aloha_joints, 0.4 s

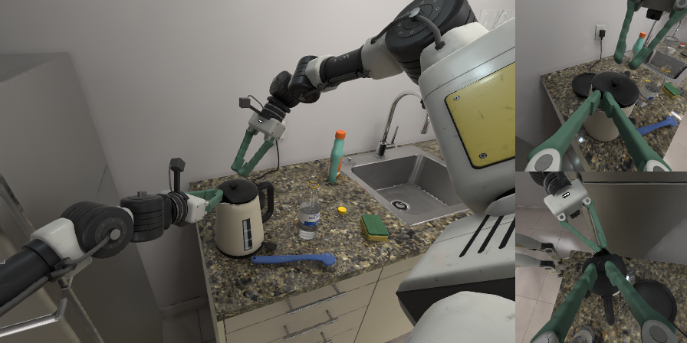R joints -35 139 18 67 -1 69 72, 651 -410 268, 4 63 -77, 100 -6 0, 17. L joints 97 -10 -88 60 -20 -9 -101, 658 -327 214, 39 -82 -42, -91 -42 -1, 4. Torso joints 520. Camera 150 -55 636, 66 -54 -52, -64 -77 0
[1.701, -0.174, -1.544, 1.040, -0.351, -0.165, -1.762, 0.03, -0.609, 2.428, 0.320, 1.178, -0.012, 1.199, 1.265, 0.14, 0.520]

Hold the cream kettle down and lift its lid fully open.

[1.691, -0.190, -1.554, 0.996, -0.371, -0.142, -1.761, 0.06, -0.702, 2.341, 0.425, 1.024, 0.030, 1.356, 1.260, 0.14, 0.519]
